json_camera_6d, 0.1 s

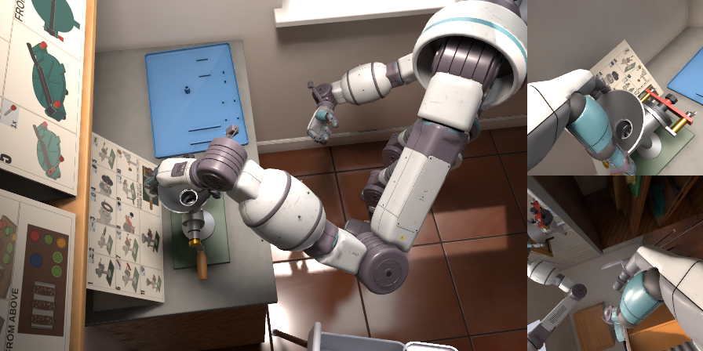R 229 -153 1708, 32 29 -90, -55 83 7, 20, tips 21 30 153, 22 87 155, 8 54 93. L -187 33 1187, 2 41 91, 99 14 -9, 119, tips 21 17 150, 30 -134 151, 5 -120 155. Base. Camera 2225, 0 -44 -90
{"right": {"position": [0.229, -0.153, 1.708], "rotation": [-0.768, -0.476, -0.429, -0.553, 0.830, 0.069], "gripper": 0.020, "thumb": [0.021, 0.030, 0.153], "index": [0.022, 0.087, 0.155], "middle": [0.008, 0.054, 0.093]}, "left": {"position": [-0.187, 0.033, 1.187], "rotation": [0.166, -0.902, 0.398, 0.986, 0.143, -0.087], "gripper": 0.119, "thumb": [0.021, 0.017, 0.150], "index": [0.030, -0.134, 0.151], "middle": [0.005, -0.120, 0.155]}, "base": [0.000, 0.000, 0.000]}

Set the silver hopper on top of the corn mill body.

{"right": {"position": [0.229, -0.153, 1.708], "rotation": [-0.768, -0.476, -0.428, -0.553, 0.830, 0.069], "gripper": 0.020, "thumb": [0.021, 0.030, 0.153], "index": [0.022, 0.087, 0.154], "middle": [0.008, 0.054, 0.093]}, "left": {"position": [-0.187, 0.035, 1.192], "rotation": [0.166, -0.902, 0.399, 0.986, 0.144, -0.085], "gripper": 0.108, "thumb": [0.020, 0.004, 0.153], "index": [0.029, -0.123, 0.154], "middle": [0.007, -0.112, 0.155]}, "base": [0.000, 0.000, 0.000]}
